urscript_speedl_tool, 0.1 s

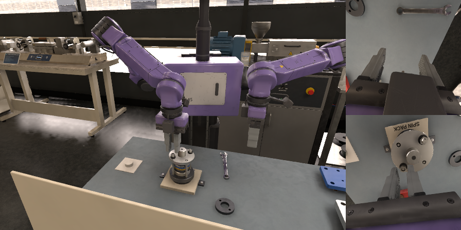R -9 406 631, 0 100 0, 94 0 -33, 19. L 260 386 650, 0 100 0, 33 0 94, 70. Base. Camera 557, -1 41 91, 100 2 0

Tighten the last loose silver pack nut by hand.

speedl(in_tool([0.000, 0.000, 0.000, 0.00, 0.01, -2.19]), a=5) # right
rq_move(203) # right
speedl(in_tool([0.000, 0.000, 0.000, 0.00, 0.00, 0.00]), a=5) # left
rq_move(66) # left
set_base([0.000, 0.000, 0.00])
